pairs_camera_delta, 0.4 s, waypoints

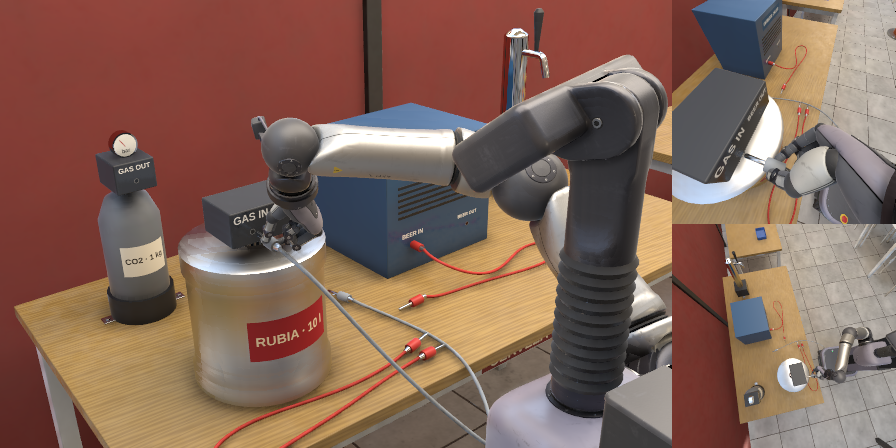R -87 22 1073, -60 57 57, 78 25 57, 4, tips 12 28 104, 13 51 105, 6 38 53, -8 36 47. Base. Camera 749, -4 -91 -41

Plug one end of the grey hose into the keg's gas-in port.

position x=-8 y=-1 z=+9 rotation rx=-0.1 ry=+0.0 rz=+0.0 grip=-4 thumb thumb_x=+5 thumb_y=+25 thumb_z=-11 index index_x=+5 index_y=-24 index_z=-12 middle middle_x=+0 middle_y=+0 middle_z=+0 ring ring_x=+0 ring_y=+0 ring_z=+0
